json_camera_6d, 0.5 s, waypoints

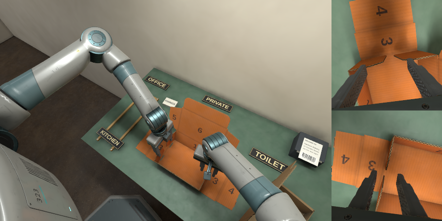R 184 259 834, 9 57 82, -87 -36 35, 42. L -7 172 935, 11 55 83, 58 -71 40, 85. Base. Camera 946, -9 -57 -81
{"right": {"position": [0.184, 0.259, 0.834], "rotation": [-0.493, 0.737, -0.462, -0.866, -0.361, 0.347], "gripper": 0.042}, "left": {"position": [-0.007, 0.172, 0.935], "rotation": [-0.806, -0.436, 0.399, 0.581, -0.710, 0.399], "gripper": 0.085}, "base": [0.000, 0.000, 0.000]}

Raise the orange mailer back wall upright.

{"right": {"position": [0.193, 0.261, 0.840], "rotation": [-0.583, 0.695, -0.422, -0.808, -0.438, 0.395], "gripper": 0.042}, "left": {"position": [-0.006, 0.177, 0.948], "rotation": [-0.806, -0.435, 0.402, 0.584, -0.693, 0.423], "gripper": 0.086}, "base": [0.000, 0.000, 0.000]}
